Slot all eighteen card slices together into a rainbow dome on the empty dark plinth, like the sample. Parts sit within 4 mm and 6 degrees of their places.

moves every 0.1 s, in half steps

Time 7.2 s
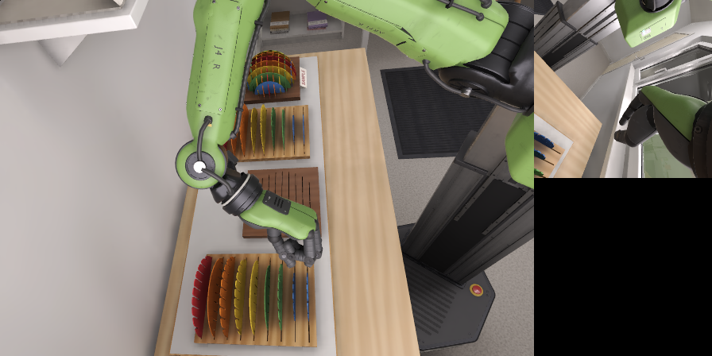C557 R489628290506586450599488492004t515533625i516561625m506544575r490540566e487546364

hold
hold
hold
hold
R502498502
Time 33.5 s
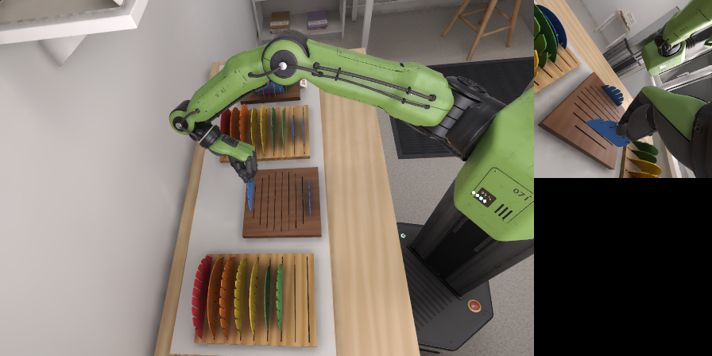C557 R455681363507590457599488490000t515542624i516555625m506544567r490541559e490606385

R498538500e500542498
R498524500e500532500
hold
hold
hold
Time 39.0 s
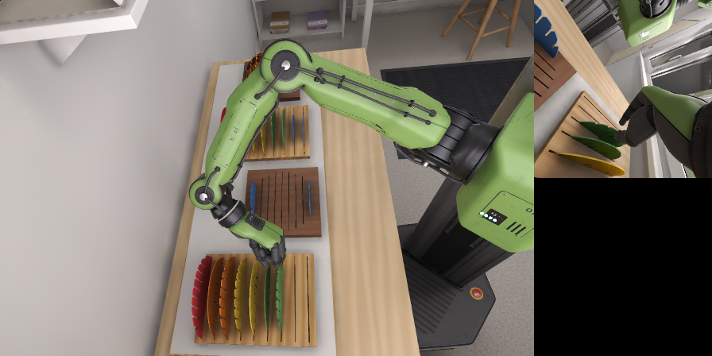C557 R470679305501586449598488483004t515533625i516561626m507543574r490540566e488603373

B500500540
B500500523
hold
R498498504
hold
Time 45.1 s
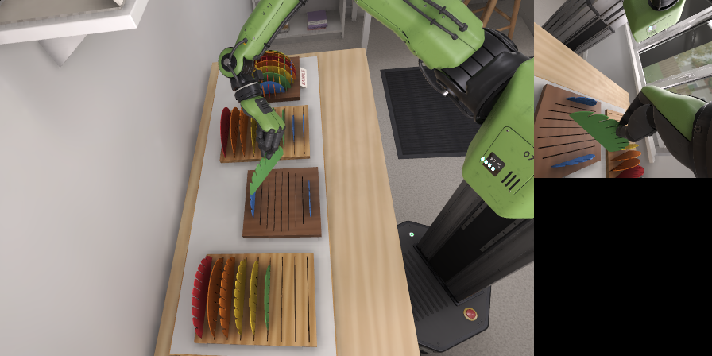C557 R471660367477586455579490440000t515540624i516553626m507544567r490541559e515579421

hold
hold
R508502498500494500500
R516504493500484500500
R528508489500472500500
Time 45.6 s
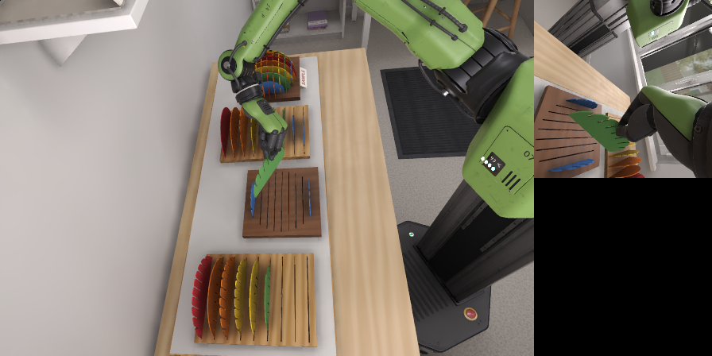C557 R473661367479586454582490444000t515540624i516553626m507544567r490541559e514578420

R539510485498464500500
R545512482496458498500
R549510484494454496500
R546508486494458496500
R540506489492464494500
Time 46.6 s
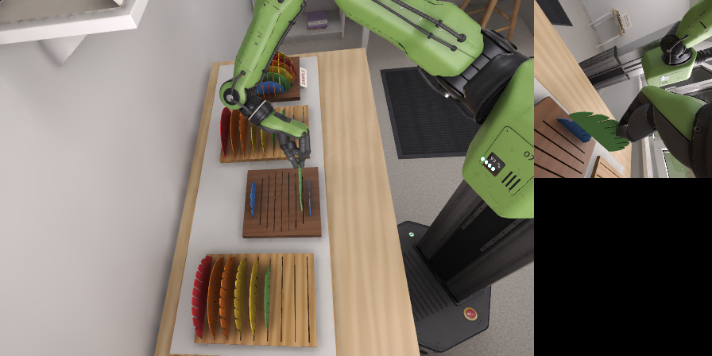C557 R490664361510582444598483493000t515540624i516553626m507544567r490541559e505575405

hold
R500504500
R500516500e500516500
R500534500e500534500
R498546498e500544500
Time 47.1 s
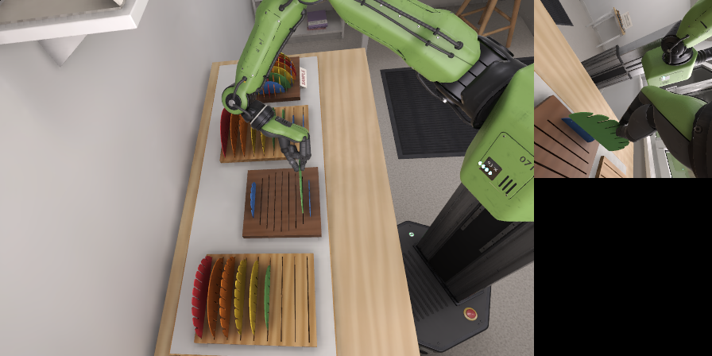C557 R490670361510582444598483493000t515540625i516553626m507544567r490542559e505579405

R498552498e498548498
R500552498e498548498
R500542498e500544500
R500528498e504536502
R500512500
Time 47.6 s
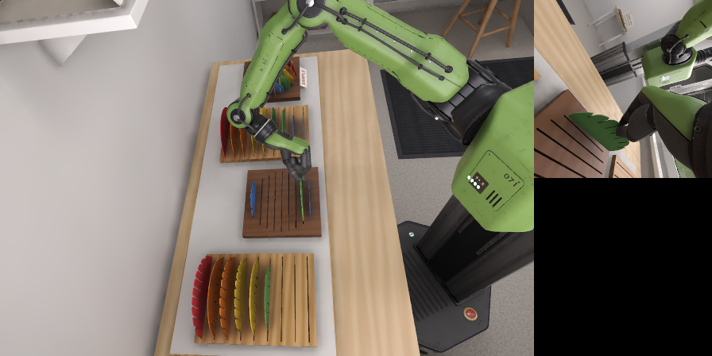C557 R490680361510582444598484493000t515540625i516553626m507544567r490542559e505591405

R500502500
hold
hold
hold
R500504498498502502500
R502506498498504502500
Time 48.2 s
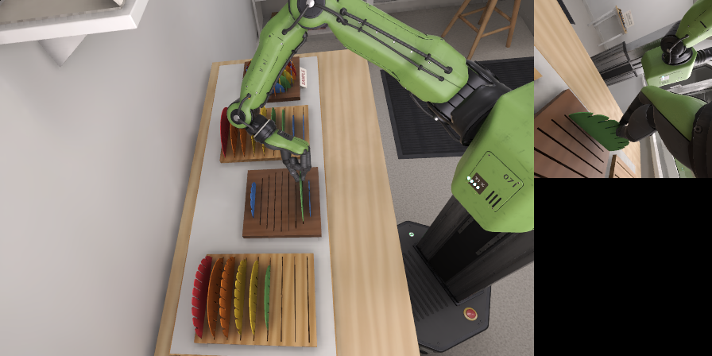C557 R490681361509582443598484492000t515540625i516553626m507544567r490542559e505592406

R502508498
R502510500
R502510500500500500500
R500508498500500502500
R500508498
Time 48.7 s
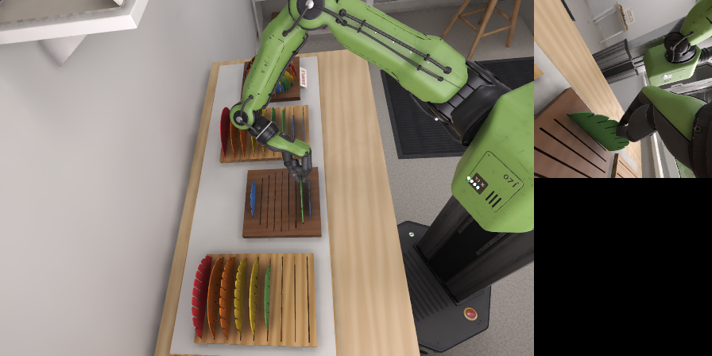C557 R490683361508582443598485491000t515540625i516553626m507544567r490542559e505593406

R502508500
R502506500
hold
hold
hold
R500502502498502500500
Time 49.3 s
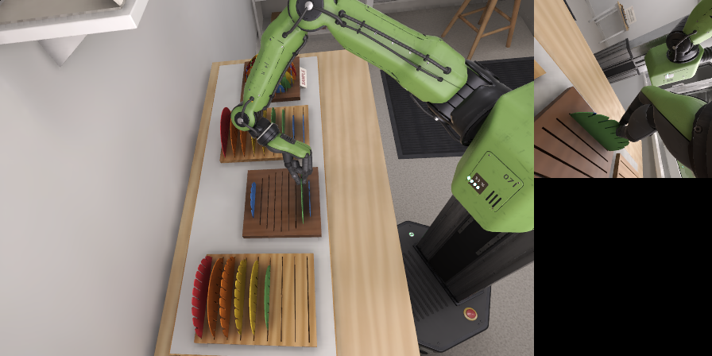C557 R491684361507582443599486491000t515540625i516553626m507544567r490542559e505593406

R498504504496502500500
R498502506
R498502506500500498500
R500502502502500498500
R500502496504500500500
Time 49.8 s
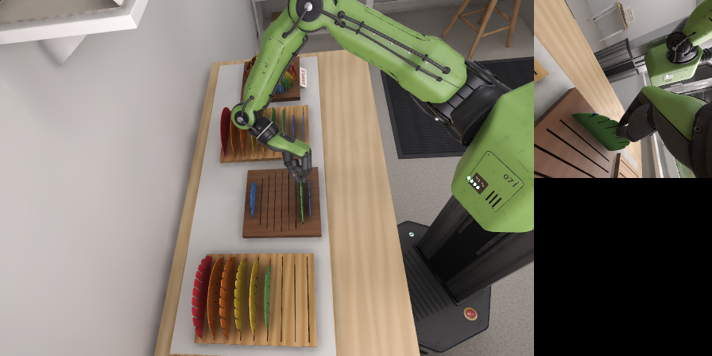C557 R490685362507581442598485491000t515540625i516553626m507544567r490542559e505595407

R500504494506500502500
R500506492508500502500t501506499i501495499
R500506490508500502500t500502500i500498500
R500506492508500502500t500499500i500500499
R502504496t500498499i500502499
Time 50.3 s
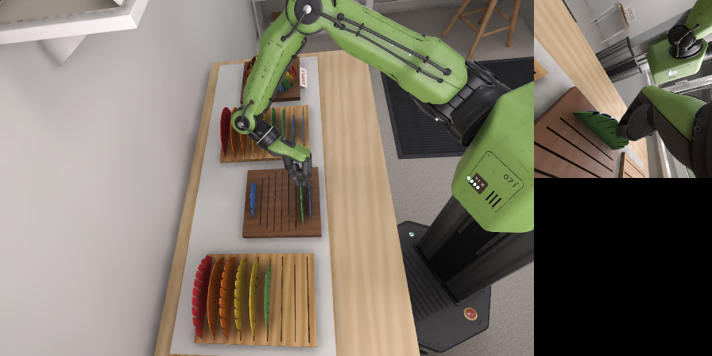C557 R490687360506585447599486490000t514539625i516553626m507544567r490542559e504593404

R500500498t500497499i499504499
R500486500500500498500t500497500i499509501
R498470500498500496500t501494500i499510500m500499503r500499503
R492452504498504496500t500496500i499505500m500501503r500499505
R479442515498508496500m500501504r500499505
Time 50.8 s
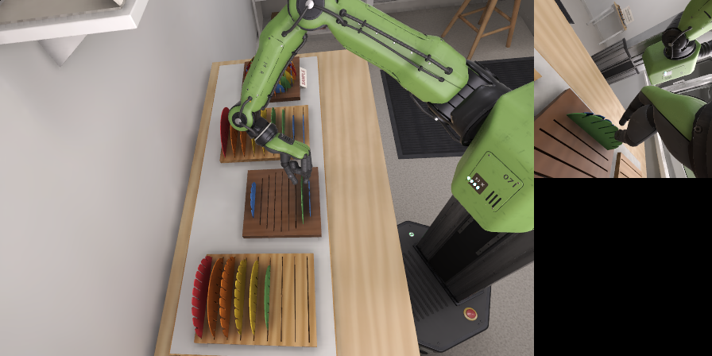C557 R489681360507584447598484489005t515533625i515561626m507544569r490541562e505591405

R451456538498520498500m500500502r500499504
R426480565500534502500m500500502
R419496583502542504500m500500502
R423500591502544504500t501500500
R433500596502544502500
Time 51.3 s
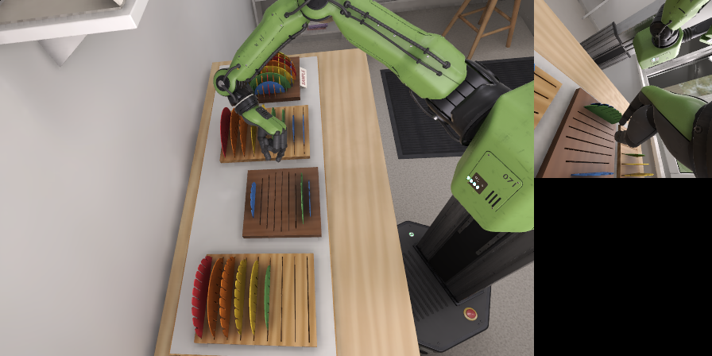C557 R473675375493584447592485464005t514532624i515561626m507545572r490540566e511597417

R446498602504542502500m499499501
R458502600502540500500
R467504593502536500500m500499501
R479502571502528500500
R488502546502518500500
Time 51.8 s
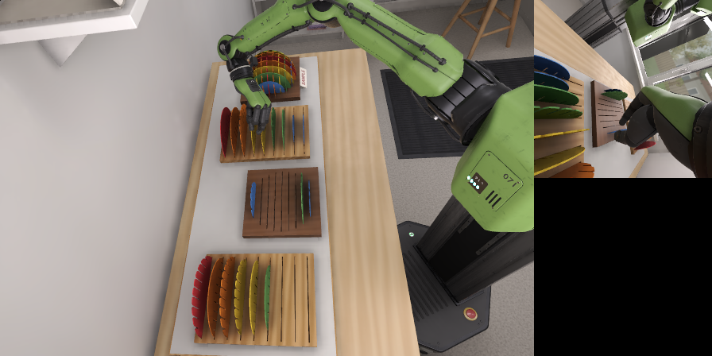C557 R460675403473585455572486432005t515532624i515561626m506544574r490540566e516606428

R495500522502508500500
hold
hold
hold
hold
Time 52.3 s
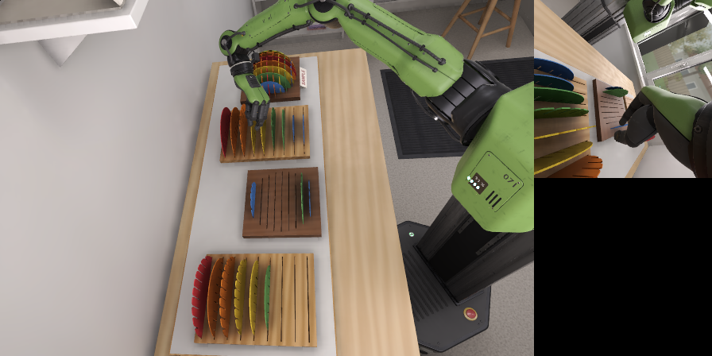C557 R459675406472586456569487429005t515532624i515561626m506544574r490540566e516607428

B500500506
B500500517
B500500531
R500500496 B500500542
R500500494 B500500552
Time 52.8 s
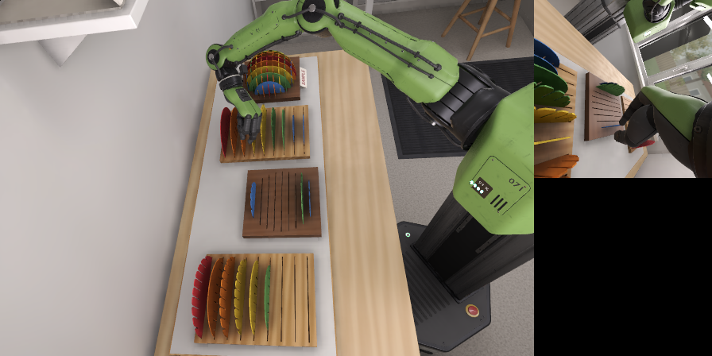C557 R454675394476585454575487435005t515532624i515561626m506544574r490540566e509607421

B500500561
B500500569
B500500574
R500500496 B500500577
B500500578
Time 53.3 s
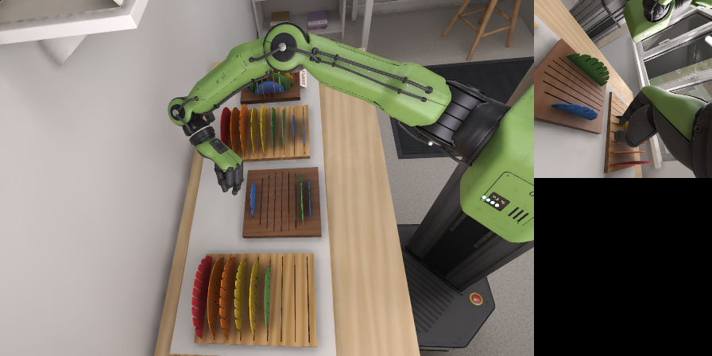C557 R444675348490586449590487459005t515532624i515561626m506544574r490540566e491607393

B500500577
B500500574
B500500569
B500500561
R500498502 B500500553
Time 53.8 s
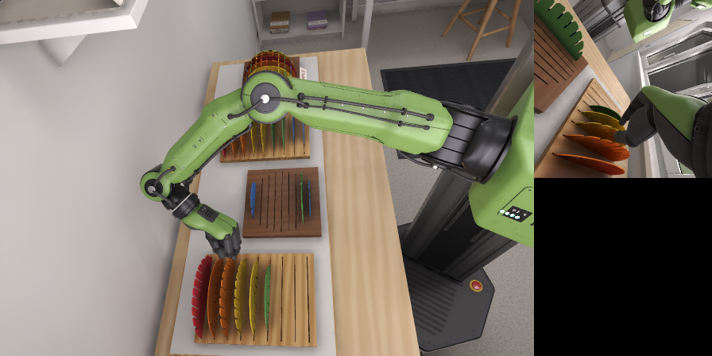C557 R446675306503586448598487483005t515532624i515561626m506544574r490540566e480607361

B500500543
R500500502 B500500532
R500500502 B500500519
R500500504
R498500504
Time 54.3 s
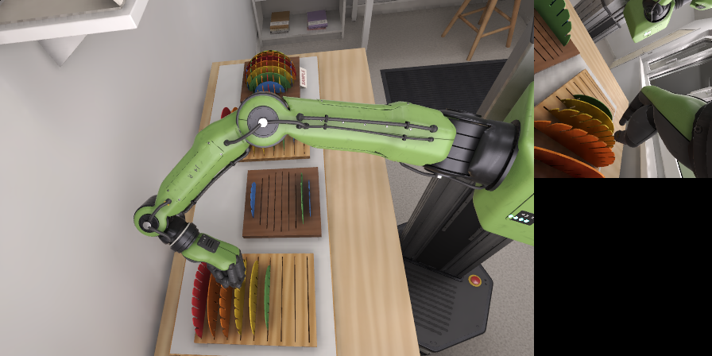C557 R449675293507586449599487491005t515532624i515561626m506544574r490540566e478607348

hold
hold
hold
R502510504
R502522508502500500500
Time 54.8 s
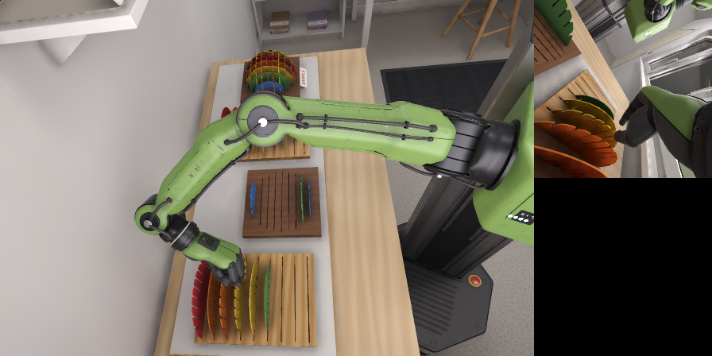C557 R449677294507586449599487491005t515532624i515561626m506544574r490540566e478608348

R502530508
R502530506502502502500
R502526502
R502520502500502502500
R500512500
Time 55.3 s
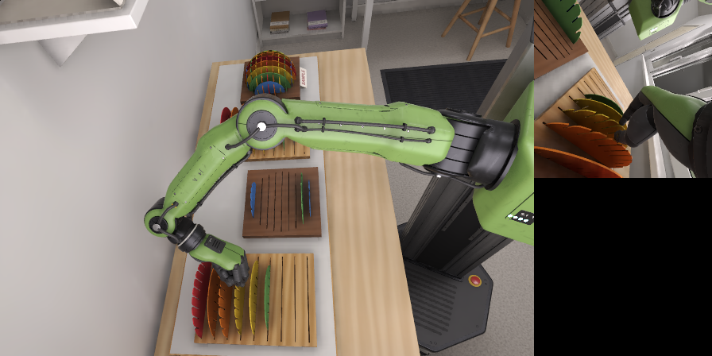C557 R449684296505586450599488489005t515532624i515561626m506544574r490540566e477610348

hold
hold
Rt500504500i501495500
Rt500505500i501494500
Rt500505500i501493500
Rt500505500i501493499
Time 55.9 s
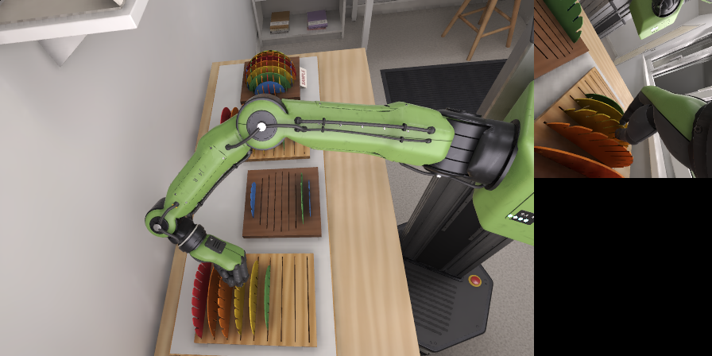C557 R449684296505586450599488489000t515536625i516556626m506544574r490540566e477610348

Rt500505500
Rt500502500i500498500
Rt500504498i501495498m500500499
Rt500505497i501493497m500500497r500500497
Rt500507498i501492498
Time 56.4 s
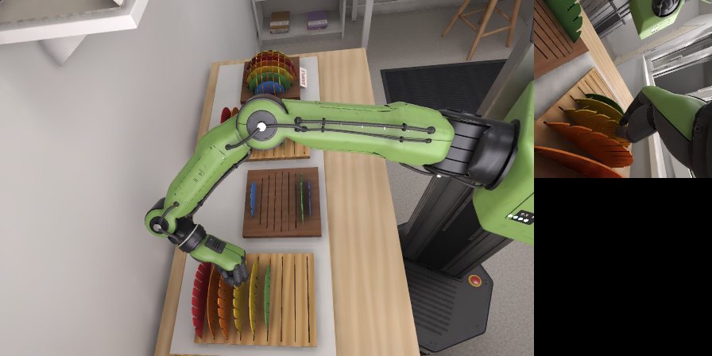C557 R449684296505586450599488489000t515539625i517552626m506544573r490540565e477610348

Rm500500497r500500497
R500492500m500500497r500500497e500492498
R500480500m500500497e500478498
R500464500e500464498
R502452500m500500498r500501498e500456498
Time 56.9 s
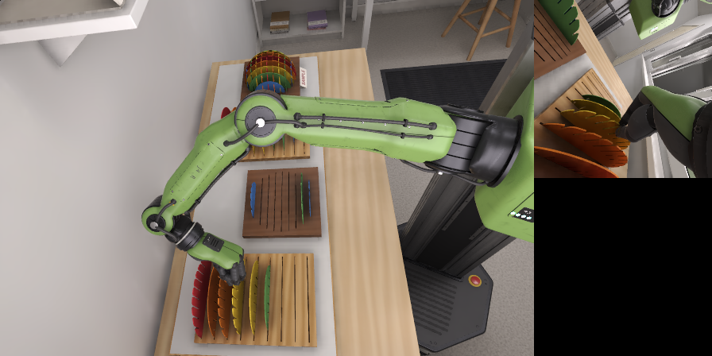C557 R449680296505586450599488489000t515539625i517552626m506544568r490540560e477606348

R502446500e500452498
R502448500e500452498
R502452500e500454498
R502454500e500456498
R502454500e500456498
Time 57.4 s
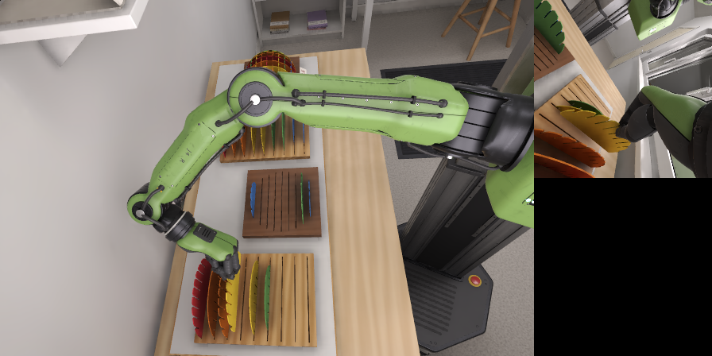C557 R449667295505586450599488490000t515539625i517552626m507544567r490541559e477593348

R502454500e500454498
R500454500e500456498
R500456502e500456498
R502464502e500458498
R502478500e500468498
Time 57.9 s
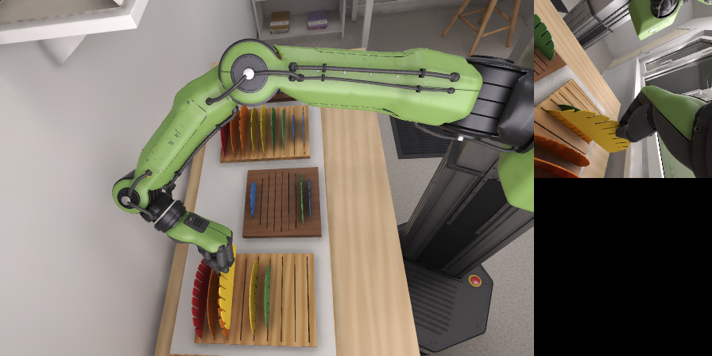C557 R449654296505586450599488490000t515539625i517552626m507544567r490541559e477581348

Re500486498
R500498500500500500500
hold
Rt502507498i501494498r500501500
hold
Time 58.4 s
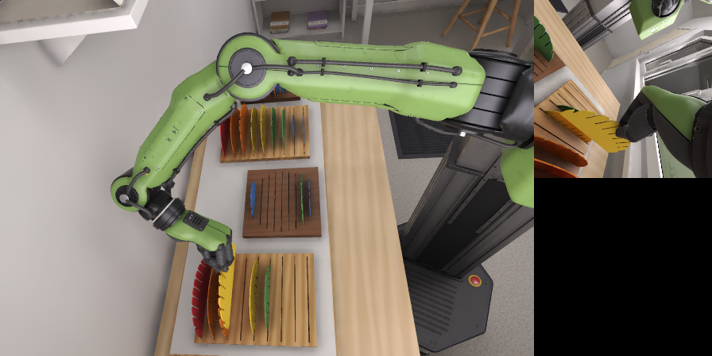C557 R449653296505586450599488490000t515539625i517552626m507544567r490541559e477580348

B500500499
B500500492
B500500480
B500500466
R498500504 B500500455
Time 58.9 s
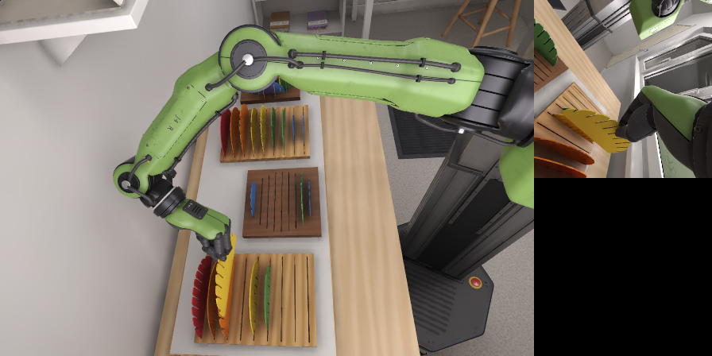C557 R448653304502586450598488484000t516539625i517552626m507544567r490542559e478580355

B500500445
B500500436
R500498502 B500500429
B500500425
B500500423
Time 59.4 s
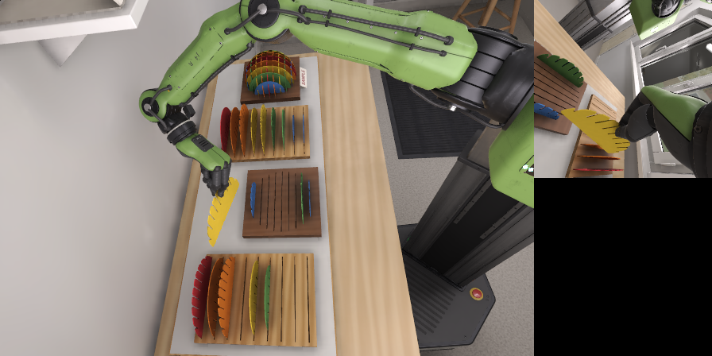C557 R444653339491586450593488464000t516539625i517552626m507544567r490542559e486580385

B500500423
B500500424
B500500428
B500500434
B500500443
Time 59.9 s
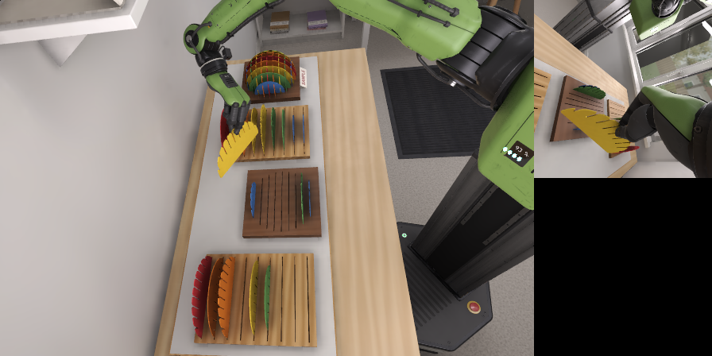C557 R453653387477586455578488438000t516539625i517552626m507544567r490542559e504580416

B500500452
R500500496 B500500463
B500500476
R500500496 B500500488
R498498494502500500500
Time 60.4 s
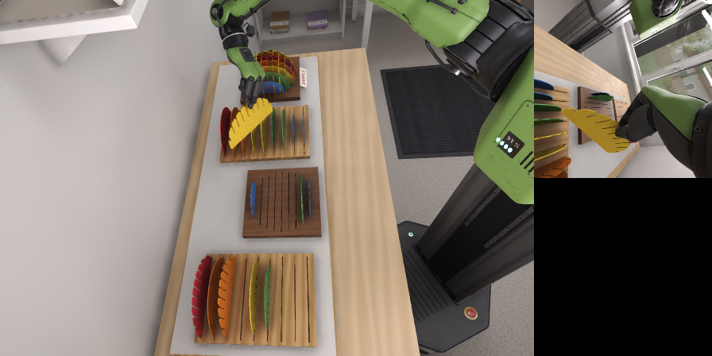C557 R460653405472586458569488429000t516539625i517552626m507544567r490542559e515580428

hold
R500500498
hold
hold
hold
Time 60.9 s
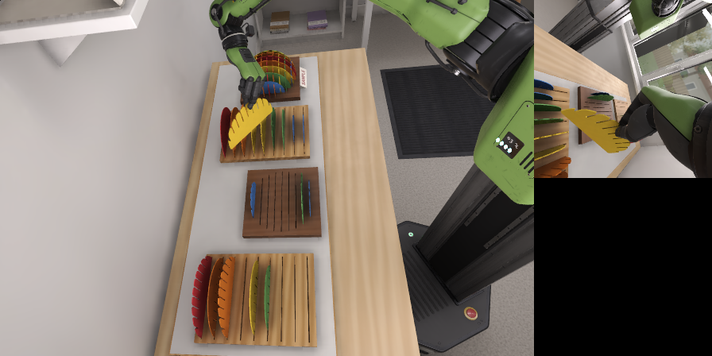C557 R460653405472586458569489429000t516539625i517552626m507544567r490542559e515580427

hold
R503498484500494500500
R507498464500486502500
R514496437498474504500
R521494417498464504500
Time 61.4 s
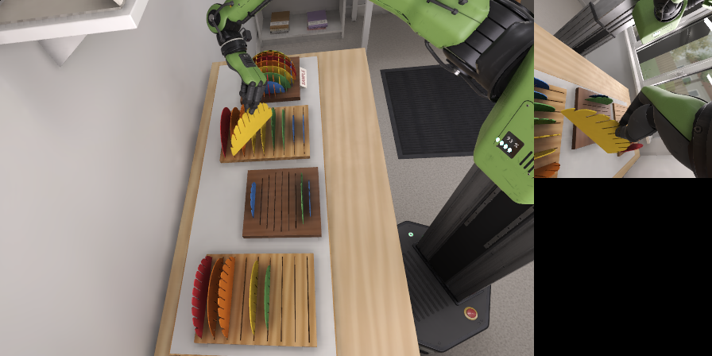C557 R461653398475586455577489437000t516539625i517552626m507544567r490542559e513577425

R533496405498460502500
R542498402496458502500
R553498406496456502500
R561498412494456500500
R563498424494460498500
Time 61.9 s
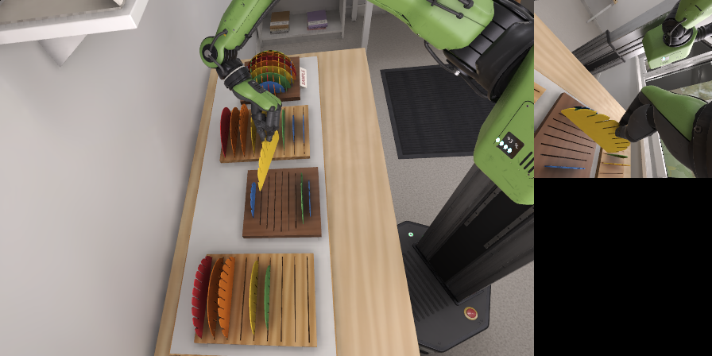C557 R474653372493584446595489471000t516539625i517552626m507544567r490542559e506568412

R560498438496464498500
R547498458498474498500
R531500475498484498500
R516500489498492498500
hold
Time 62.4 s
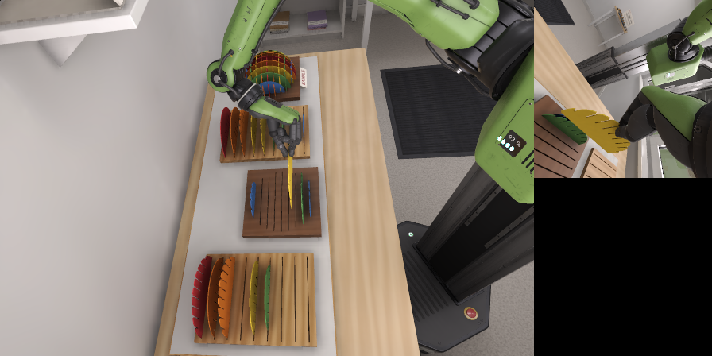C557 R485653362506583445599487492000t516539625i517552626m507544567r490542559e503563404

hold
hold
hold
R502508500e500508502
R500522500e500522502
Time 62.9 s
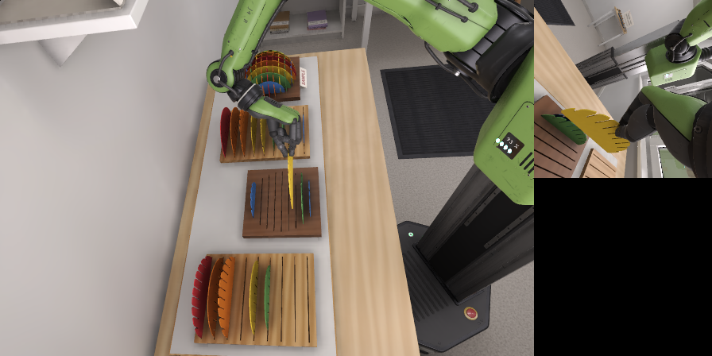C557 R485653362506583444599487492000t516539625i517552626m507544567r490542559e503563404

R500538500e500538500
R498550500e498546500
R500554500e498548498
R500552498e498548500
R500546498e500544500
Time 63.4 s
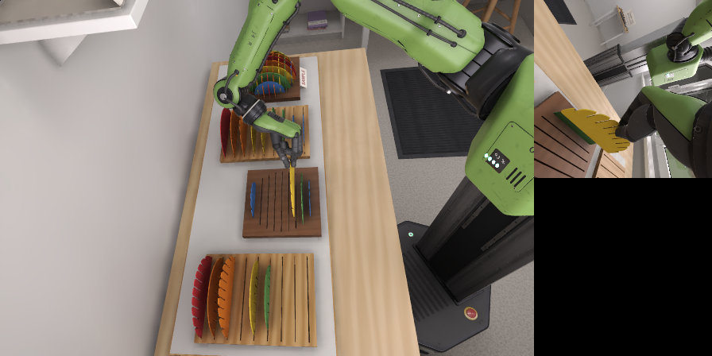C557 R485666362506583444599487492000t516539625i517552626m507544567r490542559e503576404

R500544498e500544500
R498546498e500544500
R498540498t500507497e502542502
R498528500e504536502
R500512500
